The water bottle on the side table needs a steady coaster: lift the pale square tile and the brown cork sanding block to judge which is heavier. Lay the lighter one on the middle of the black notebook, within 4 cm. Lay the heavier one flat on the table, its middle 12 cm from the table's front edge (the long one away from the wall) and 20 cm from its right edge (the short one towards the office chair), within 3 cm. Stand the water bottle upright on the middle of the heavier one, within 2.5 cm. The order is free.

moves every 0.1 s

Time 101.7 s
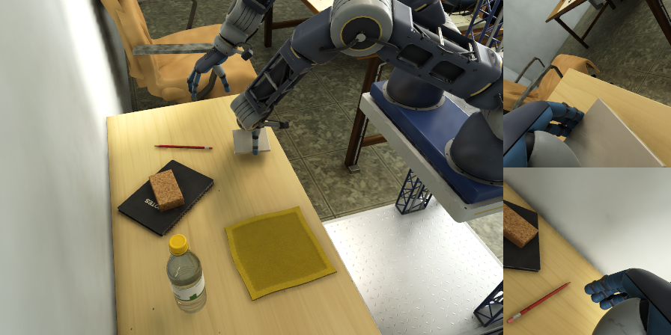C545 R473643474502600492402501482078t513494604i518585605m503585605r489585602e550538472 L501676459502600502510501401080t513514601i518407601m503406602r490407601e548567411

R524485546502505500500 L484500530500492500500
R524485546502505500500 L484500530500492501500
R523485546502506500500 L484499529500492501500
R523485547502506500500 L484501530501492500500
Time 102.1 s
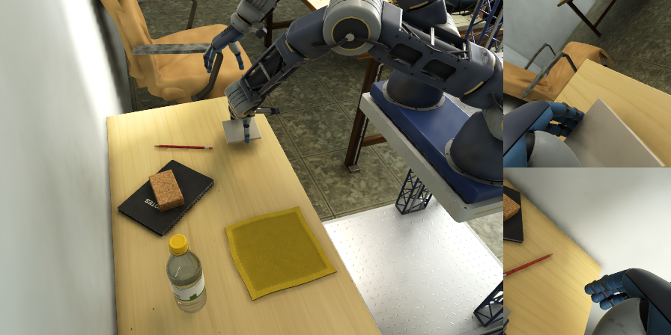C545 R483637494502600494401501490078t513494604i518585605m503585605r489585602e558532478 L493676472502600502522501402080t513514601i518407601m503406602r490407601e547572420

R524485546502505501500 L485503528501491500500
R524485546502505501500 L489509522500494501500
R524485546502505500500 L493513514
R523485546502506500500 L497515506
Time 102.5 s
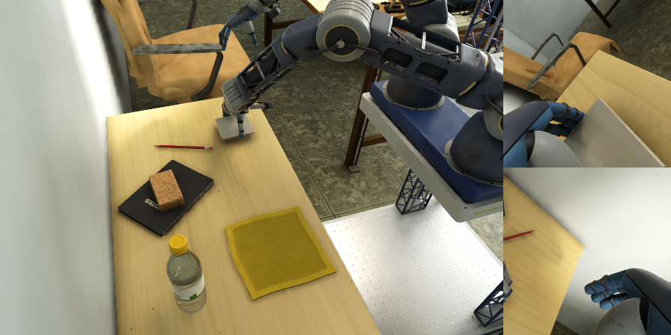C545 R492631514500600497400500497078t513494604i518585605m503585605r489585602e565529483 L489681480502600502529501404080t513514601i518407601m503406602r490407601e546579427

R522485545502506500500 L500513502500500500500e498512505
R521486540502505500500 L501508500
R518489534502504500500 L501505500
R513491525 Lt497485503
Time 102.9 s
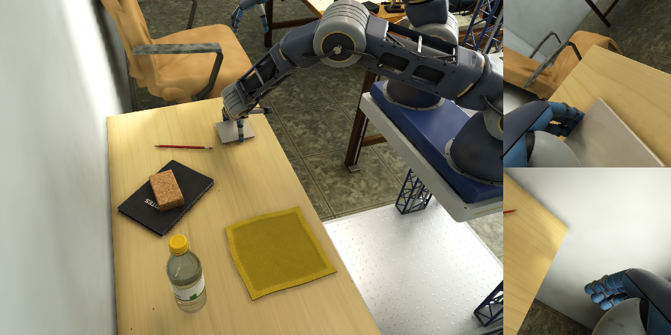C545 R500626530500600500400500505078t513494604i518585605m503585605r489585602e569527487 L489685480502600502529501404080t513514601i518407601m503406602r490407601e545583428

R509493518501502500500
R506496510e499501500
Re498501498
hold
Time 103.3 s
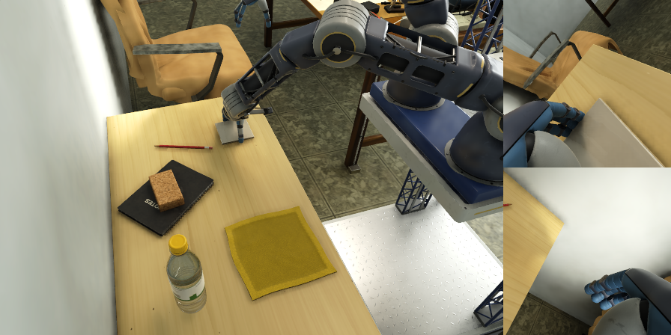C545 R502625534500600500400500506078t513494604i518585605m503585605r489585602e569528487 L489685480502600502529501404080t512514601i518407601m503406602r490407601e545583428

hold
Lt499488503i500510503m500503501r500505501
Lt500496501i500503501m500501500r500502500
Lt500501499i500499499m500499499r500499499
Lt499503498i500497498m500496498r500497498
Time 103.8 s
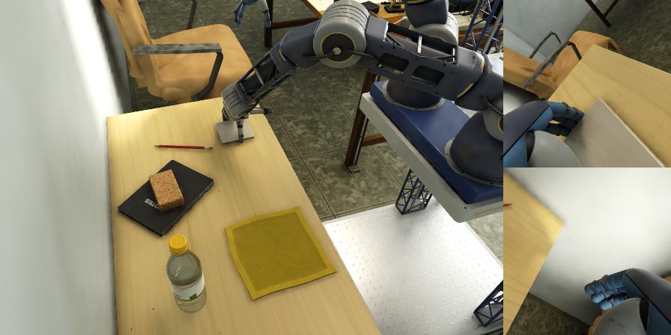C545 R502625534500600500400500506078t513494604i518585605m503585605r489585602e569528487 L489685480502600502529501404080t513516600i518405600m503405601r489406600e545583428

Lt500505497i500495497m500495497r500495497
Lt500509495i500492495m500493496r500489493
Lt501507496i500494497r500492494
Lt499504497
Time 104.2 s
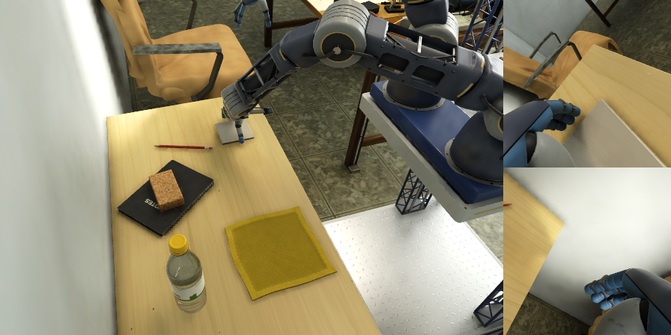C545 R502625534500600500400500506078t513494604i518585605m503585605r489585602e569528487 L488685480502600502529501404080t513524596i518398596m503398597r489397594e545583428

Lt500501499r500499499
Lm500499500
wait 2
L501491500
L501482499
